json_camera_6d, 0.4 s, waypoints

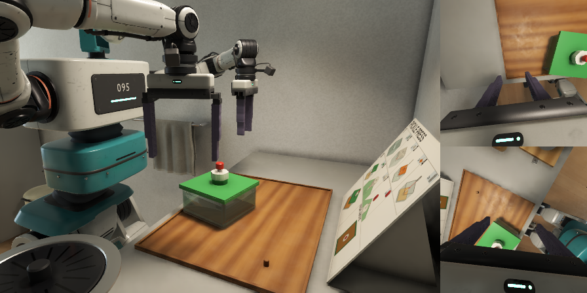R -79 14 612, 0 97 26, -98 -4 17, 128. L 83 -58 965, 0 97 26, -41 24 -88, 64. Base. Camera 390, 0 -97 -26
{"right": {"position": [-0.079, 0.014, 0.612], "rotation": [-0.173, 0.254, -0.952, -0.985, -0.044, 0.167], "gripper": 0.128}, "left": {"position": [0.083, -0.058, 0.965], "rotation": [0.913, 0.107, -0.395, -0.409, 0.239, -0.881], "gripper": 0.064}, "base": [0.000, 0.000, 0.000]}

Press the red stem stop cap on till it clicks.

{"done": true}
